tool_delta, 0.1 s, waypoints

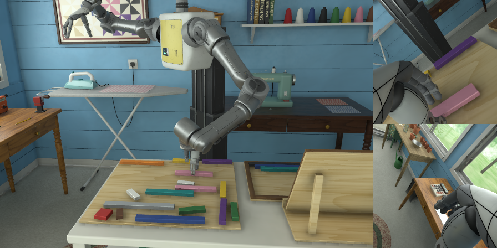R -571 57 1717, 0 100 0, -84 0 -54, 104, tips 9 -10 133, 25 112 135, 7 113 135, -11 113 131. L 21 569 1141, 0 100 0, -9 0 -100, 29, tips 15 -28 134, 25 -73 136, 7 -73 135, -11 -44 72. Base. Camera 604, -1 31 95, 100 2 0

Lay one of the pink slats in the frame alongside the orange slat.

R500500500500500500500 L499499508500500500501t500500501i500502500m500500501r500500499 B500500500
